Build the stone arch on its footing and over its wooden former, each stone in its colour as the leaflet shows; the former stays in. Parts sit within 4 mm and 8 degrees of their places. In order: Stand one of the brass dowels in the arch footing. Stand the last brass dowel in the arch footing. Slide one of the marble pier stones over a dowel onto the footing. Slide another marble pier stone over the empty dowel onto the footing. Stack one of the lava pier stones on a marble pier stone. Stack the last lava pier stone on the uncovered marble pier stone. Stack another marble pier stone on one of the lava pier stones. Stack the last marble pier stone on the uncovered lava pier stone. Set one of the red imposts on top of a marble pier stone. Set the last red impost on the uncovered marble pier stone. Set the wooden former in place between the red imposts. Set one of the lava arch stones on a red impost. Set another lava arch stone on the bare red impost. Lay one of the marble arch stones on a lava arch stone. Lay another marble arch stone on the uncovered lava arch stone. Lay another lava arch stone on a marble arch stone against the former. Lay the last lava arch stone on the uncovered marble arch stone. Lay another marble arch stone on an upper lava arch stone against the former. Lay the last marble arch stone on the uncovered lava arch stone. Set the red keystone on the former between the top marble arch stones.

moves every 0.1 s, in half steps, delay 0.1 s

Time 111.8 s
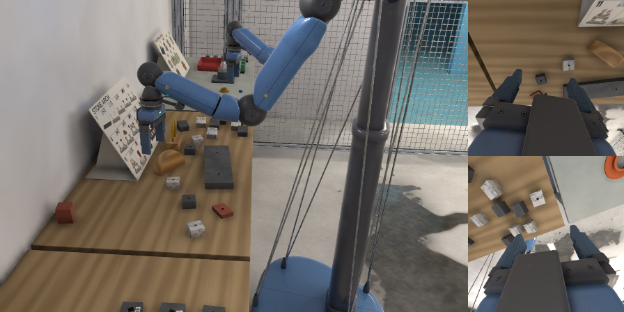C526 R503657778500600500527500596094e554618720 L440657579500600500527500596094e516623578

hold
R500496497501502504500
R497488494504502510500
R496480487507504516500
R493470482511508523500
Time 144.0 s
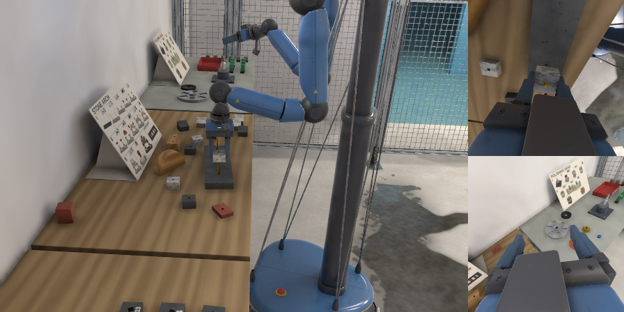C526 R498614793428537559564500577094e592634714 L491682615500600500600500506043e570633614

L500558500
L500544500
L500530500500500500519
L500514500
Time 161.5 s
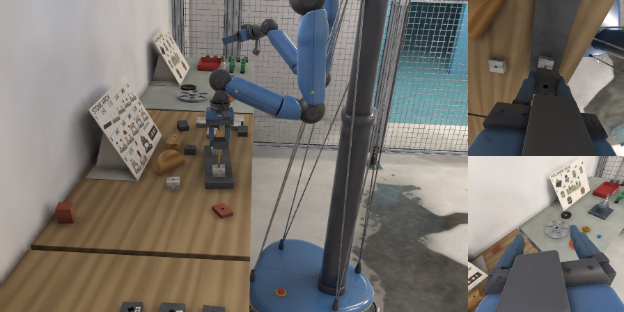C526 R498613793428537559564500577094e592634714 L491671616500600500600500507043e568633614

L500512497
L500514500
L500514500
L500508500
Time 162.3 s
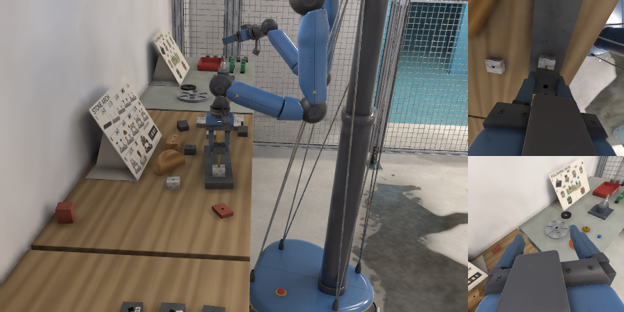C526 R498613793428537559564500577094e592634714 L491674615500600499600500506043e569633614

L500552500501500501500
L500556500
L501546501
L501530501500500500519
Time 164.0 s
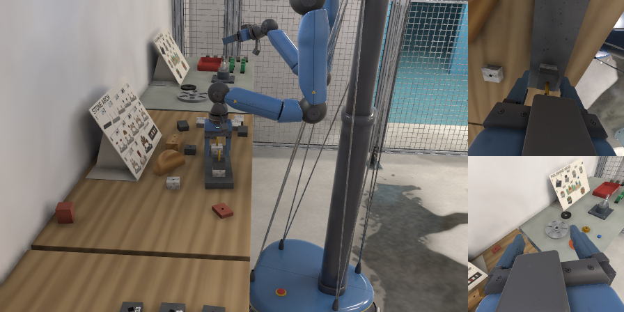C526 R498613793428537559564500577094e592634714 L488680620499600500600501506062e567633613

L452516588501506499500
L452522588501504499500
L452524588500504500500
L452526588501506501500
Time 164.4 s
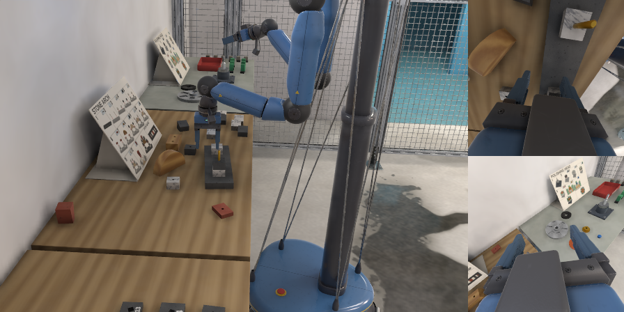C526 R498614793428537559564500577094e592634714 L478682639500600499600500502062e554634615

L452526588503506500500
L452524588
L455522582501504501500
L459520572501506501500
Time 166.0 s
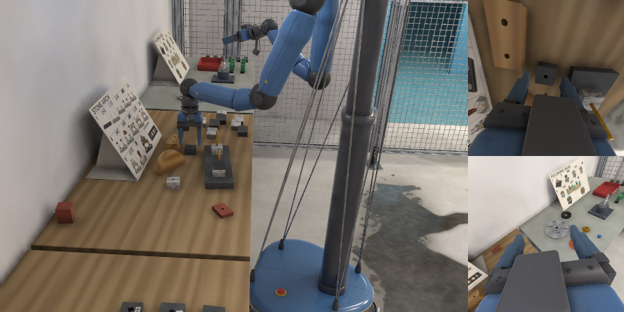C526 R498614793428537559564500577094e592634714 L460695672500600500600500496062e529628631

L500538500
L500526500
L500512500
hold
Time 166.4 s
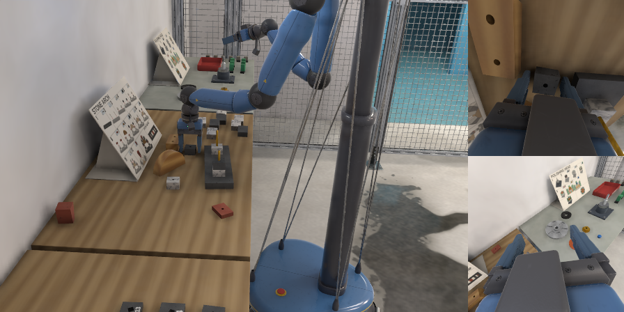C526 R498614793428537559564500577094e592634714 L461703671500600500600500496062e528628631

L500500500
L500500500500500500473
hold
hold
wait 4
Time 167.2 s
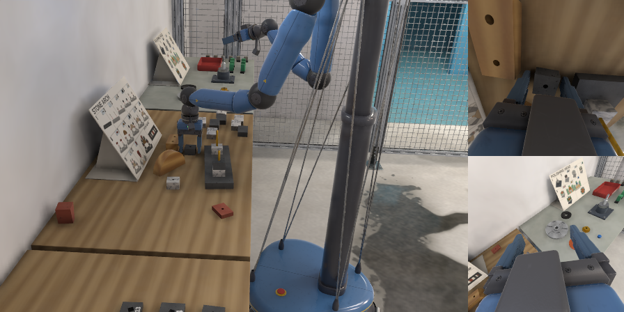C526 R498614793428537559564500577094e592634714 L460703672500600500600500496062e527628631

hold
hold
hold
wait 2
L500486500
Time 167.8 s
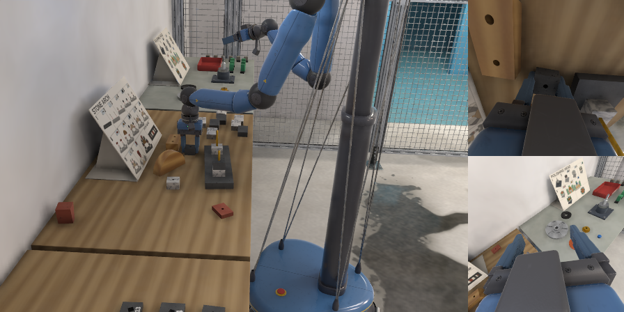C526 R498614793428537559564500577094e592634714 L461703671500600500600500496043e527628631

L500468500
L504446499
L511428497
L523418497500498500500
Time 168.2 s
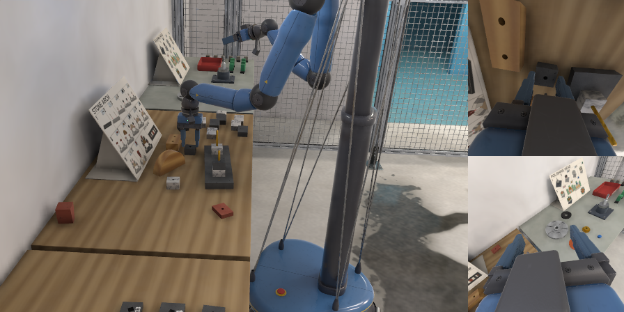C526 R498614793428537559564500577094e592634714 L461694671500600500600500496045e529628630

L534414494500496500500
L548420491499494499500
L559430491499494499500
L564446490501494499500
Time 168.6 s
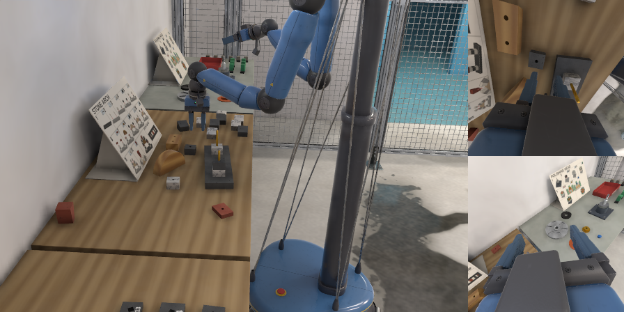C526 R498614793428537559564500577094e592634714 L469676670499600500600501499035e535630628

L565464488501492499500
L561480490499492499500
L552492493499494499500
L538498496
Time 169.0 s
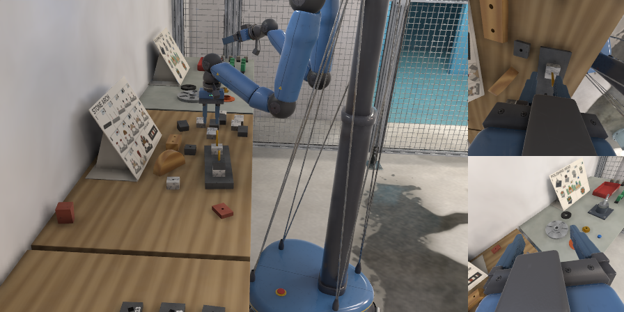C526 R498613793428537559564500577094e592634714 L483669668499600500600501505035e544633623

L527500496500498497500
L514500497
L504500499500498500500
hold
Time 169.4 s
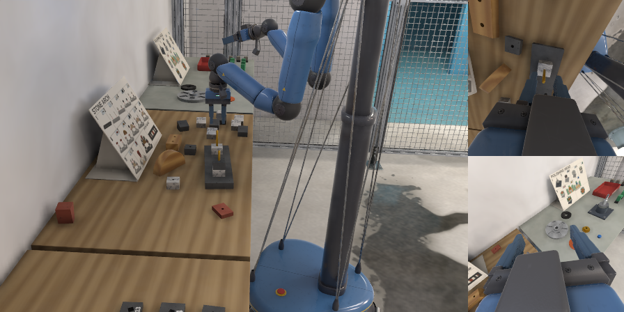C526 R498613793428537559564500577094e592634714 L488669667500600500600500506035e548633620

hold
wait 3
L486506503500502500527
L467514507500504500500
L448522510500506500500
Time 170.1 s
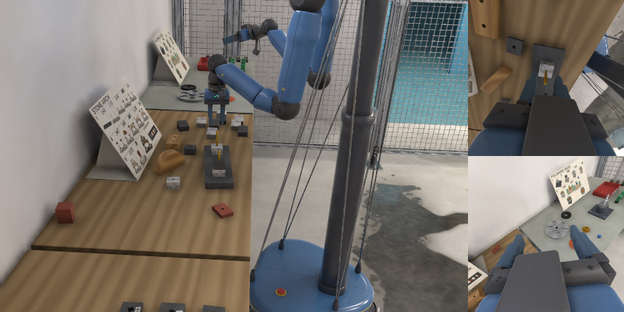C526 R498613793428537559564500577094e592634714 L485670668500600500600500506035e547633621

L429530512500508500500
L419540513500510500500
L418550514500510500500
L432558512500506500500
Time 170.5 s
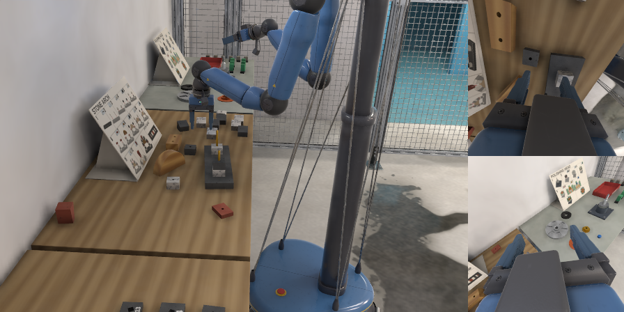C526 R498614793428537559564500577094e592634714 L470678670501600500600499499062e537631626

L451564507499504501500
L473554504500504503500
L490538501
L499520501
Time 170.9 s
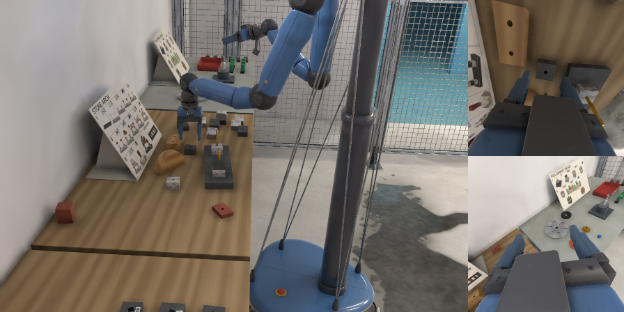C526 R498614793428537559564500577094e592634714 L460690672501600500600499496062e529628631

hold
hold
L501500499
hold
hold
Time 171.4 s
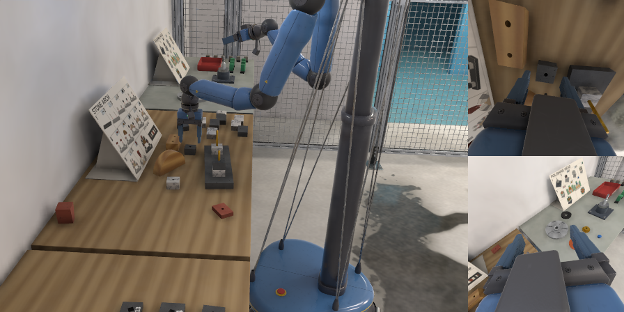C526 R498614793428537559564500577094e592634714 L460692672500600500600500496062e529628631

hold
L500510500
L501524499
L501536499
L501542499
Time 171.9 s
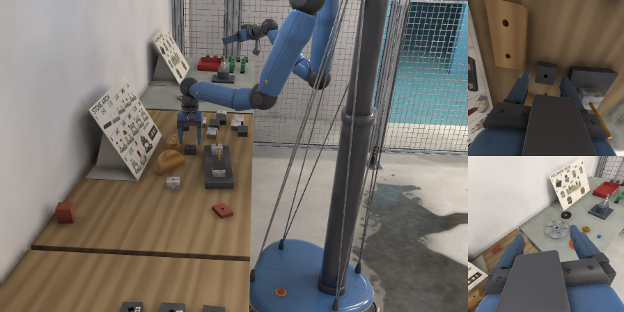C526 R498613793428537559564500577094e592634714 L460695672500600500600500496062e529628631

L499536499
L499526499
L500512500
hold
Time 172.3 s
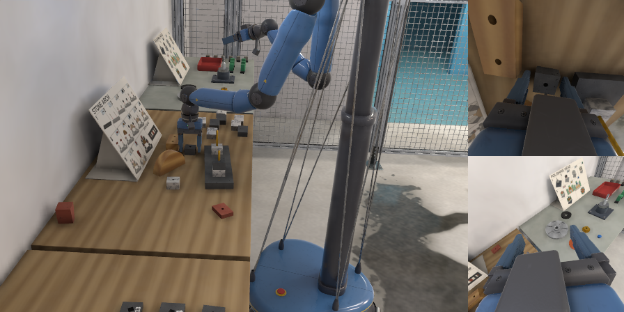C526 R498614793428537559564500577094e592634714 L460703671500600500600500496062e528628631

hold
L501500499500500500473
hold
L500500500
hold
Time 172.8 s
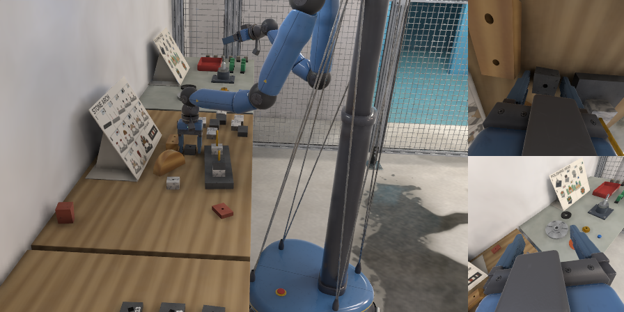C526 R498614793428537559564500577094e592634714 L461703671500600500600500496062e528628631

hold
L500500500
hold
hold
L500500500500500500491
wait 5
L500486500
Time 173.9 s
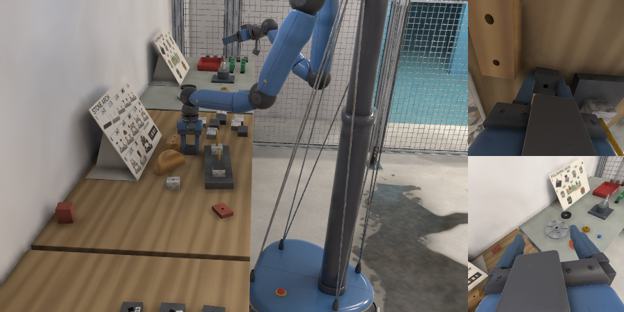C526 R498614793428537559564500577094e592634714 L461703671500600500600500496043e528628631

L500468500
L504444499500498500500
L510428499
L523416497499498499500
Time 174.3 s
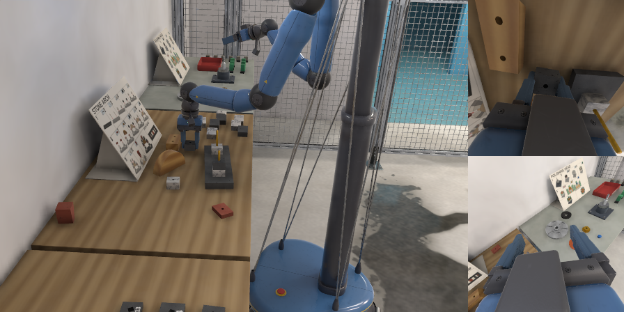C526 R498614793428537559564500577094e592634714 L461696671500600500600500496043e529628630

L534412494499496499500
L547418493500494500500
L558428493501494499500
L565446491500494497500
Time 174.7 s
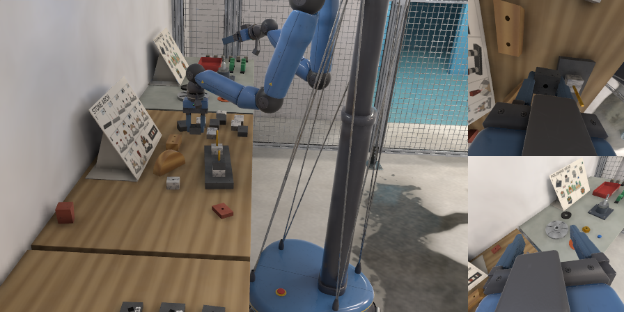C526 R498614793428537559564500577094e592634714 L468678670499600500600501499043e535630628

L566464490499494499500
L559480491500494500500
L549490493500494500500
L538496493
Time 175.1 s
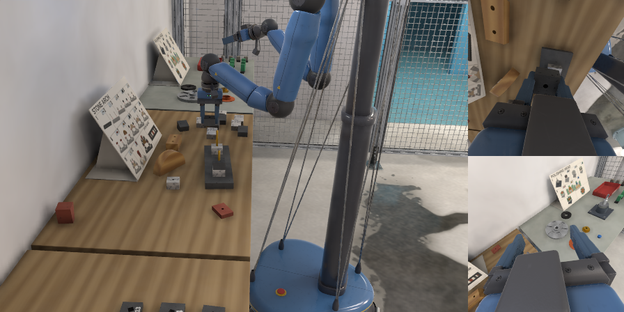C526 R498614793428537559564500577094e592634714 L481669668499600500600501504043e544633623

L527498496500498497500
L516500499501498499500
hold
hold
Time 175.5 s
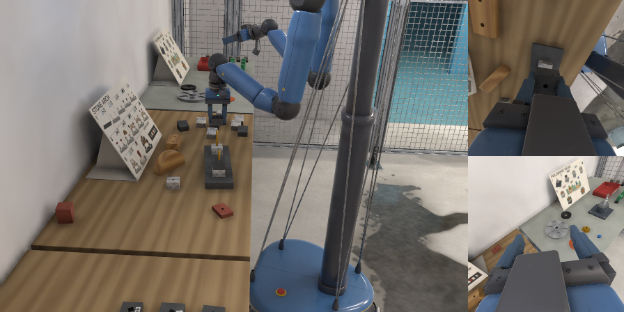C526 R498613793428537559564500577094e592634714 L488669667500600500600500506043e548633620

hold
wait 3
L500502492
L500504483
L500506480497500500500
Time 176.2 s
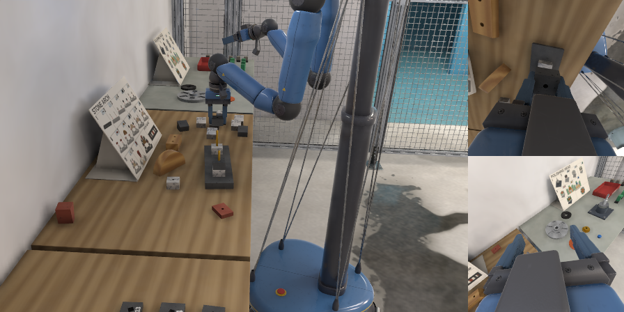C526 R498614793428537559564500577094e592634714 L488669667500600501600500506043e548633620

L499506482
L499504482
L500504483
L503510489
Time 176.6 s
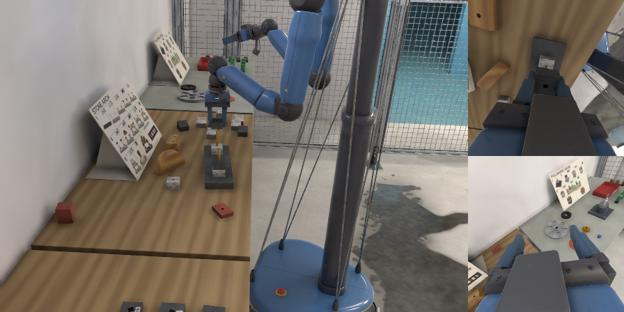C526 R498613793428537559564500577094e592634714 L487670662500600499600500506043e550634618

L501514496
L500514500
L500512500
L500508500
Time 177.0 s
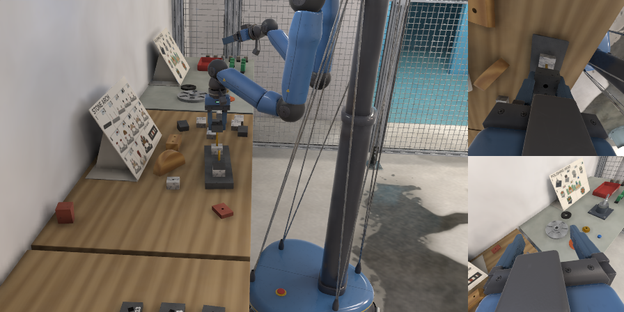C526 R498613793428537559564500577094e592634714 L487673661500600499600500506043e551634617

hold
hold
hold
L501516499
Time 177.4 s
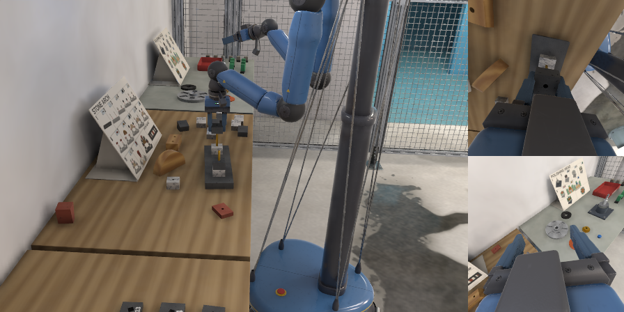C526 R498614793428537559564500577094e592634714 L487675661500600499600500506043e551634617

L501536499
L501552499
L501556499
L503546500
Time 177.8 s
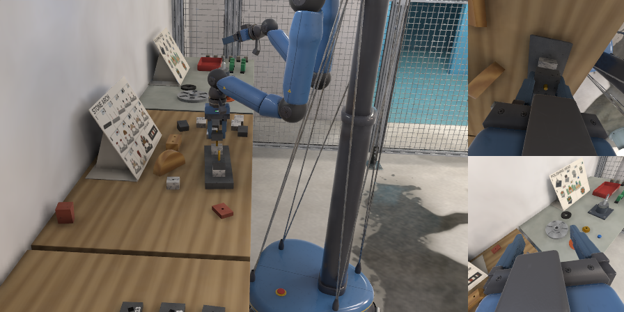C526 R498614793428537559564500577094e592634714 L488684661500600499600500506043e552634616

L503530500500500500519
L500514500
L500504500
hold
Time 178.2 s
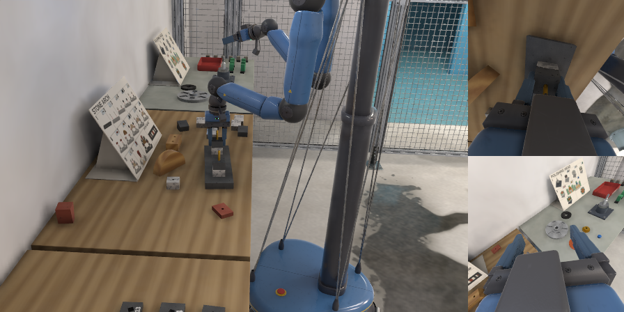C526 R498613793428537559564500577094e592634714 L488689661501600499600500506043e553634616

hold
hold
hold
hold
L500482500
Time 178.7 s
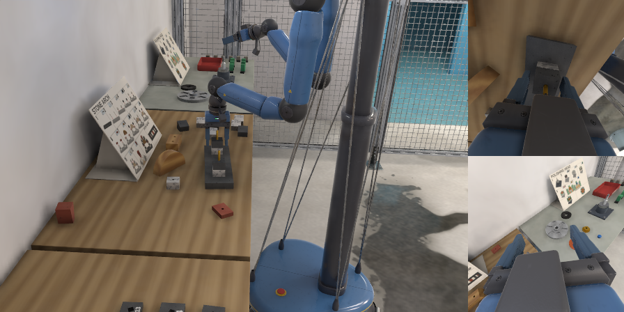C526 R498614793428537559564500577094e592634714 L488690661501600499600500506062e553634616

L497462494
L484452473
L470452451
L456474428500500500500
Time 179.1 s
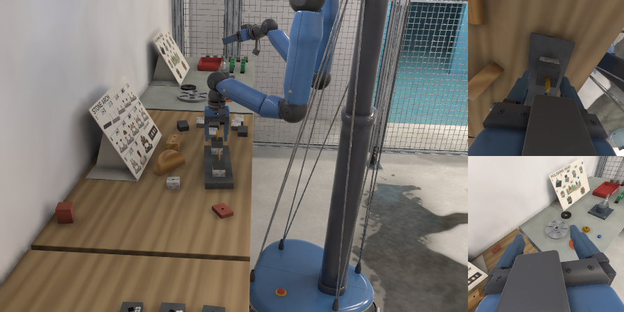C526 R498614793428537559564500577094e592634714 L486683658500600499600500506062e553634616

L447502414
L445518408
L445524408
L445526408
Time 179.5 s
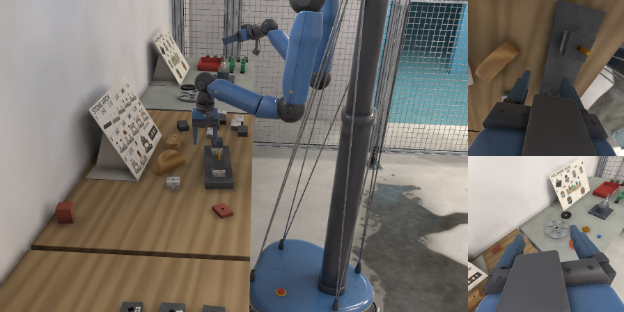C526 R498614793428537559564500577094e592634714 L475681641501600500600499506062e550634616

L445524408
L443524410
L443524410
L446524413500500503500
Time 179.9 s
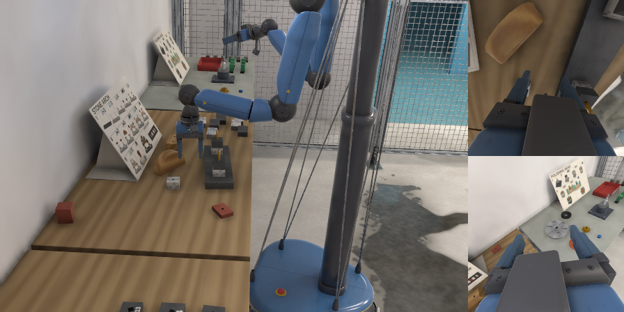C526 R498614793428537559564500577094e592634714 L463686621501600500600499506062e542633615

L452522421
L463516441
L474510460
L489504480
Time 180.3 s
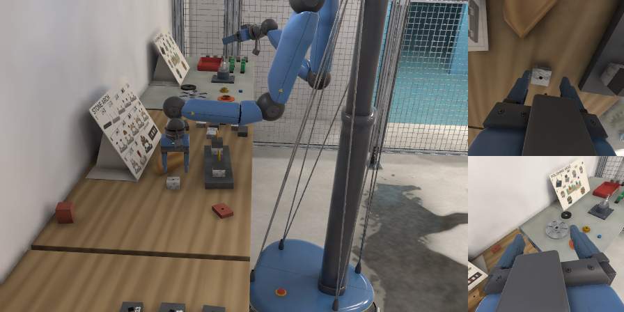C526 R498613793428537559564500577094e592634714 L453691604500600501600500506062e532631612

L497500494
hold
hold
hold
